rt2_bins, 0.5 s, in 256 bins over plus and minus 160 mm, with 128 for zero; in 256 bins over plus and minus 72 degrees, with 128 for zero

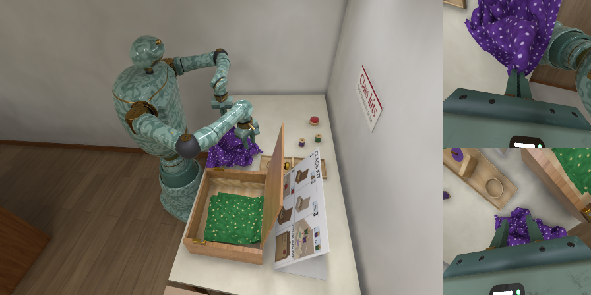R 533 -198 194, 10 1 -100, -67 -74 -7, 36. L 396 4 207, 0 -1 -100, -100 9 0, 3. Base. Camera 575 -971 959, -16 69 -70, 99 9 -14

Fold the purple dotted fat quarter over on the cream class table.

0 142 180 101 128 136 157 174 118 151 216 128 128 125 255 128 128 128
